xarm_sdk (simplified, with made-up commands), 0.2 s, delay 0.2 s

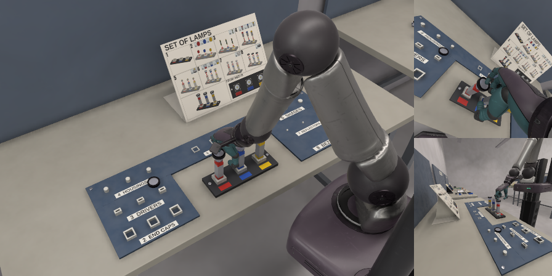R 458 52 129, 1 0 -100, 98 -18 1, 29, tips 15 16 107, 16 77 108, 6 44 74, -10 40 66, -21 39 59. Camera -89 574 962, 55 -46 -70, -67 -75 -3
arm.set_servo_cartesian([458.5, 51.5, 128.6, 179.6, 0.0, 79.9])
arm.set_gripper_position(259)
arm.move_thumb(15.5, 16.4, 106.8)
arm.move_index(16.1, 77.5, 107.7)
arm.move_middle(6.1, 43.7, 74.1)
arm.move_ring(-9.7, 40.0, 66.2)
arm.move_little(-21.1, 39.2, 59.4)

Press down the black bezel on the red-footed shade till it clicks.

arm.set_servo_cartesian([457.8, 51.4, 115.0, 179.6, 0.0, 79.9])
arm.set_gripper_position(264)
arm.move_thumb(15.4, 16.2, 106.7)
arm.move_index(16.1, 77.3, 108.2)
arm.move_middle(6.1, 43.7, 74.2)
arm.move_ring(-9.8, 40.2, 65.5)
arm.move_little(-21.6, 39.3, 59.0)
